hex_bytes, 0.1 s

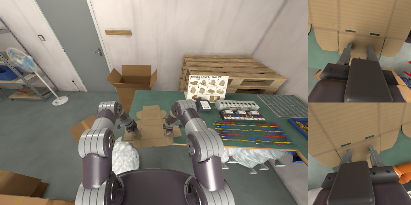R 118 814 477, 0 98 21, -1 -21 98, 55. L -164 819 467, 26 97 1, 2 0 -100, 48. Base. Camera 837, 0 70 71, 100 0 0

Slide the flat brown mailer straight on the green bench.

7FC7E97E480B7F483C6778037E77E97EE81C8397DA800800800
